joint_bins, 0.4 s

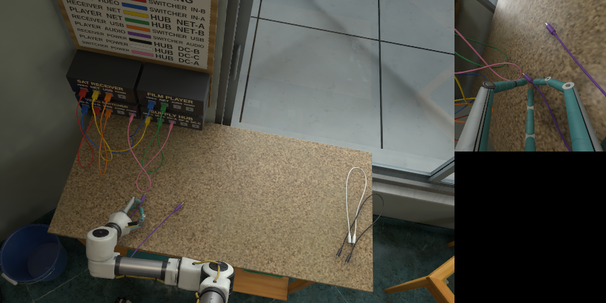R joints 39 12 -91 103 -4 -99 -80, 514 62 39, 66 -15 -73, -72 16 -68, 17, tips 0 -15 199, 12 8 200, -13 8 199. Torso joints 448. Base. Camera 99 -202 1419, 45 -3 -89, 11 -99 8

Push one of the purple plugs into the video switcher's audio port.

128 126 128 115 129 138 130 25 128 128 128 128 128 128 128 128 128 128 128 128 128
